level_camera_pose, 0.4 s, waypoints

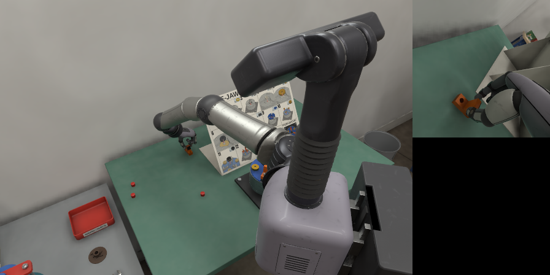R -121 831 945, 0 100 0, 86 0 51, 8, tips 13 24 104, 13 51 105, 5 37 62, -8 34 55. Base. Camera 1721, -3 64 77, 100 5 0
R470708486500600500586500551008t500500500i500500500m500500500r500500500 B500500500

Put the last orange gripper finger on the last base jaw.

R470707486500600500586500551000t501516495i502485495m500500496r500500497
